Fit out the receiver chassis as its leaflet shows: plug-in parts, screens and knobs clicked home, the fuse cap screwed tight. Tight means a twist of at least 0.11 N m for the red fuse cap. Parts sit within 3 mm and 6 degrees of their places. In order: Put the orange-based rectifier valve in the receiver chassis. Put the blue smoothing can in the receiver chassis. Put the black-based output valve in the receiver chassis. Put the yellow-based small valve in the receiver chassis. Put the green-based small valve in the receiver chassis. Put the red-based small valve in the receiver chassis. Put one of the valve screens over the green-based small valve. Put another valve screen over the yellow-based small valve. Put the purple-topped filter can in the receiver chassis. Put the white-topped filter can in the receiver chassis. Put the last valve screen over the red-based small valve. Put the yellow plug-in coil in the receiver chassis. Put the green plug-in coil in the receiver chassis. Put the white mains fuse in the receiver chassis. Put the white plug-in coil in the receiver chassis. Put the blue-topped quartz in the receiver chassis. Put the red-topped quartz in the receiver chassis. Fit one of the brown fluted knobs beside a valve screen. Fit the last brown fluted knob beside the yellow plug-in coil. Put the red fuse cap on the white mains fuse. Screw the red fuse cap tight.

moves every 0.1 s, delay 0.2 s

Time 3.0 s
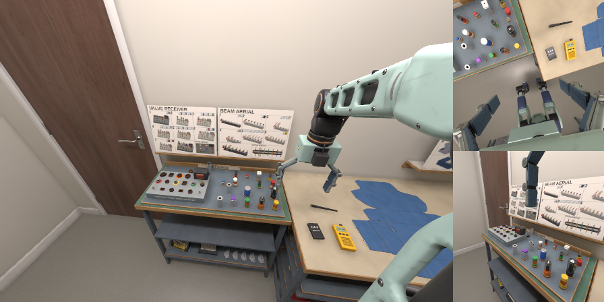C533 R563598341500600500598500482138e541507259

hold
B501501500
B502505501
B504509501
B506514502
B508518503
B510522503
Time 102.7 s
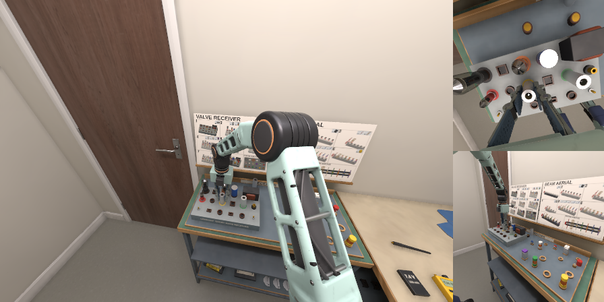C533 R494654380499600501598501481026e525535315

R500507500
R500501500
R500499500
hold
hold
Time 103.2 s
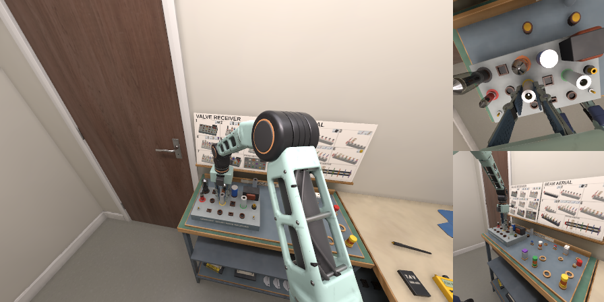C533 R495654379499600500598501481026e526534313

R500499500500500499510
R500500500
hold
hold
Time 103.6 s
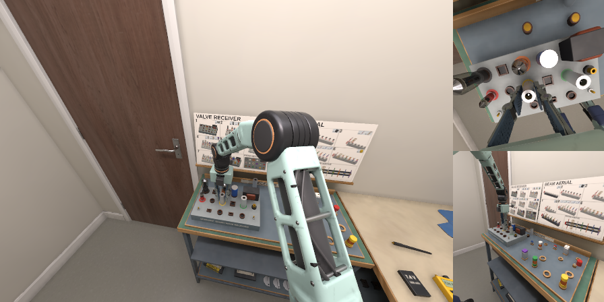C533 R495654379500600501598500481037e525535314

hold
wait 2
R500492500
R501482500
R503472499
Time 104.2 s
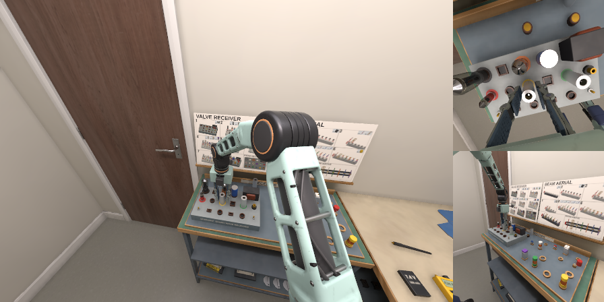C533 R495653379500600500598500481036e525534313

R507469497
R520473492
R535482485
R546490481e526482479
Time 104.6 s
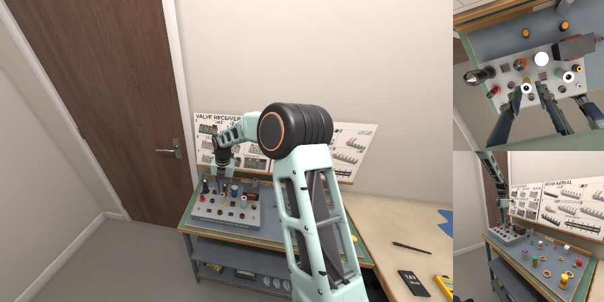C533 R499641377500600501598500481036e529528307

R550496478499500501506e526484479
R551500478e521486480
R551501478e518487480
R552502477e517489480
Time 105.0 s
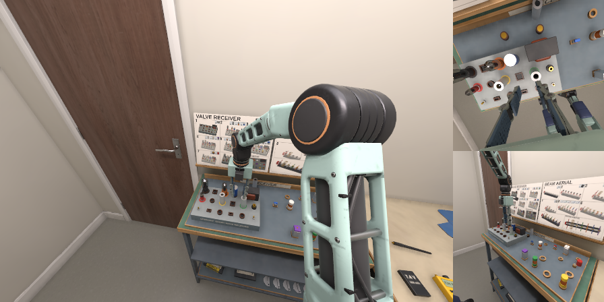C533 R519639368499600500598501481042e539520297

R551502477e516491481
R552502478
R551502478
R552504478
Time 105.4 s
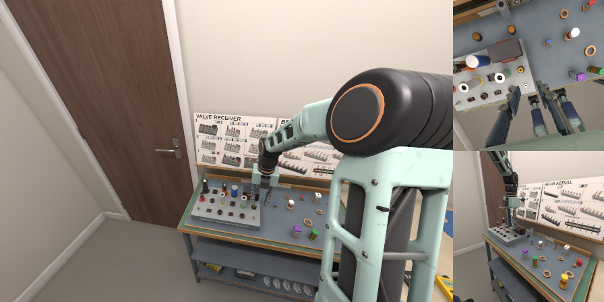C533 R542639358499600500598501481042e546516289

R551506478
R550511479500500499500
R546516480
R538523483
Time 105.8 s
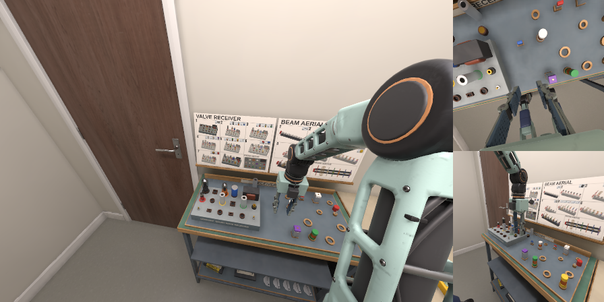C533 R564642349499600500598501481042e552515284

R527526488
R515522493
R506515498
R501508500
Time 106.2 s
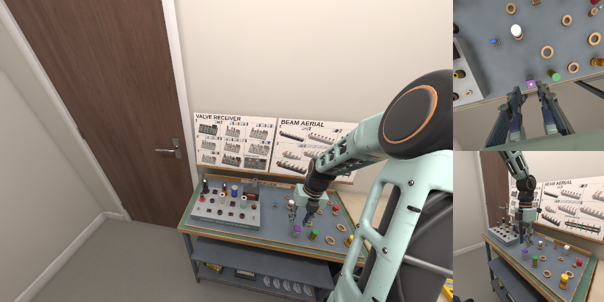C533 R577652343499600500598501481042e559517287

hold
hold
hold
R500507500
R500514499500500500491
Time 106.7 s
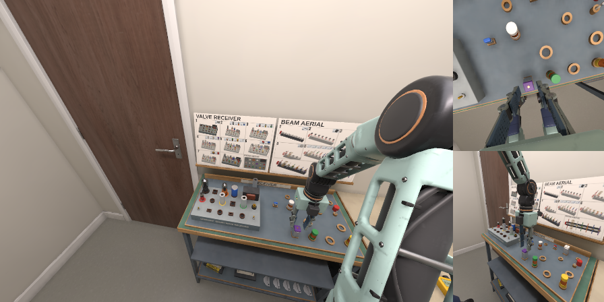C533 R577654343500600500598500481042e559518288

R500515499
R500510500
R500505500
hold
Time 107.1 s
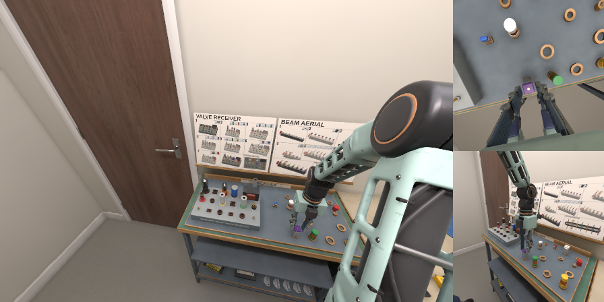C533 R577659343500600500598500481033e560520291

hold
R500500500500500500481
hold
hold
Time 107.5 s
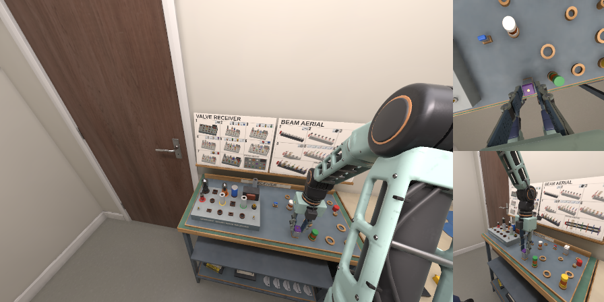C533 R577660343500600500598500481031e561521292

hold
hold
hold
hold
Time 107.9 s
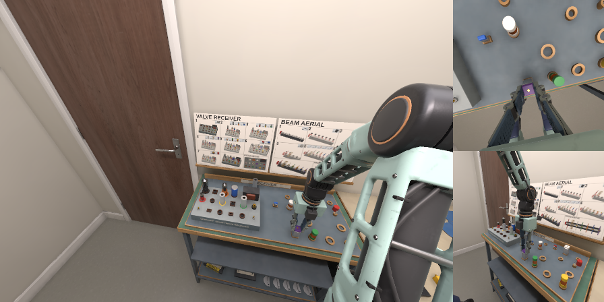C533 R577660343500600500598500481025e561521292

hold
R500493500
R498485501
R493475503
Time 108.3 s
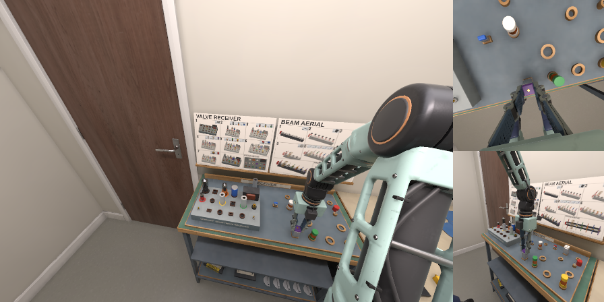C533 R577659342500600500598500481025e560520291

R487469506
R476467512
R466469516
R458472520
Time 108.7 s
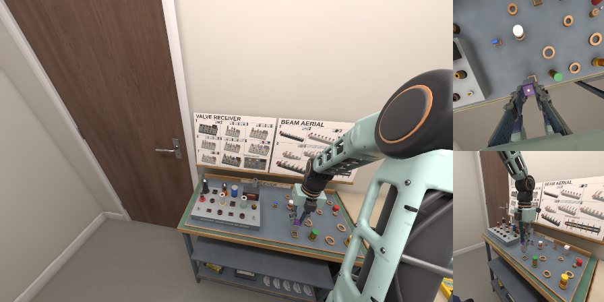C533 R571647345500600500598500481025e555516285

R455477522
R453481523
R451484524
R451485523
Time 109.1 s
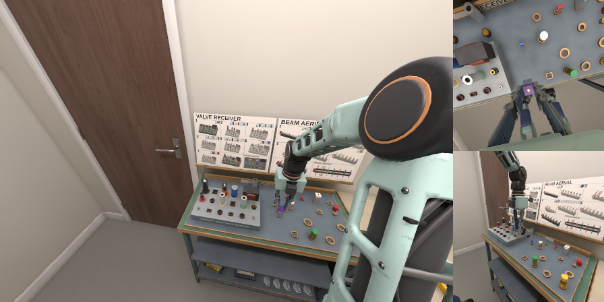C533 R552636355500600500598500481025e547514285

R452486523
R452487523
R451490524
R451495524
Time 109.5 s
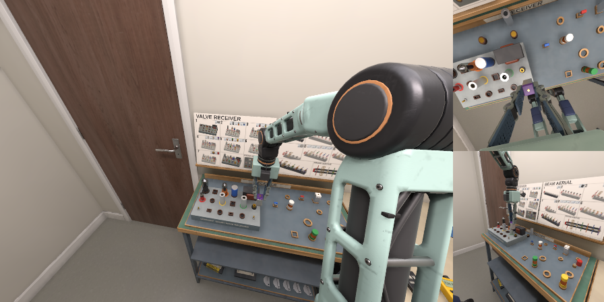C533 R531630365500600500598500481025e541516290

R452501523
R462512518
R473522513
R486530507e497513518
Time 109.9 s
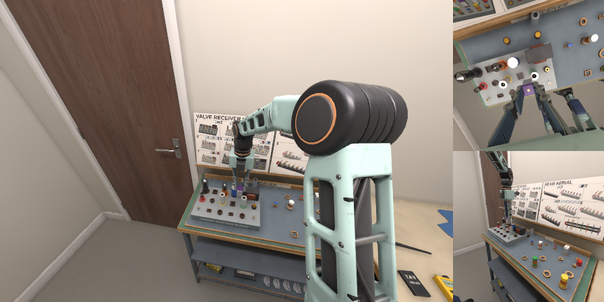C533 R512630374501600499598499481025e535522300

R495533503e501511515
R500526500
R501516499
R501507499
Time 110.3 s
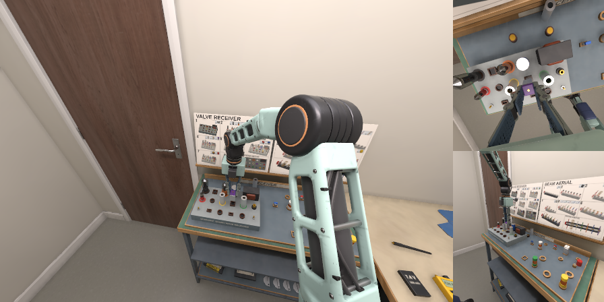C533 R508643376500600500598500481025e534527307

hold
R500500500
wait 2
R501503500
R501505500
R501506500
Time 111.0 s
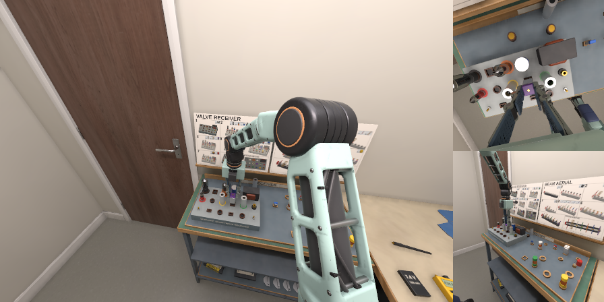C533 R508645376500600500598500481025e534528308

R500506500
R500505500
R500503499
R500502500
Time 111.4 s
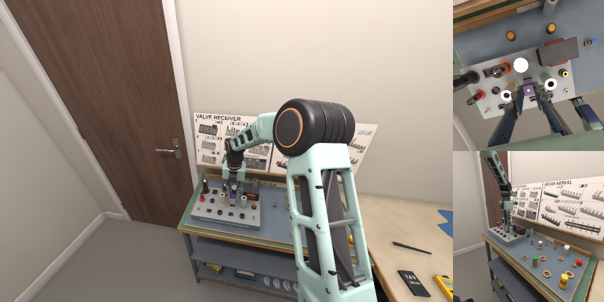C533 R508648376500600500598500481025e534529309

R501502500
R501502501
R500503501
R499504501
